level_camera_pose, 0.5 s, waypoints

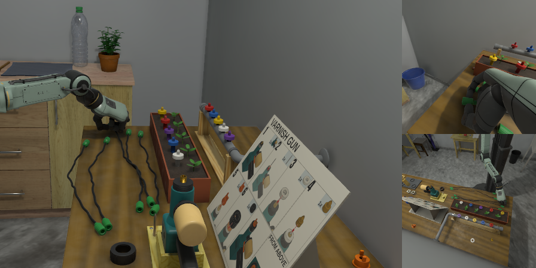R -275 549 1535, -13 90 42, 95 0 30, 2, tips 21 39 128, 29 68 130, 8 52 81, -13 49 71. Base. Camera 564, 2 33 94, 100 -7 0
R431637634487590542595500530002t500500500i500500500m500500500r500500500 B500500500

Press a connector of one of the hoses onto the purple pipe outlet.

R430614632493593535594495534000t504515492i498488493m500501496r500502497
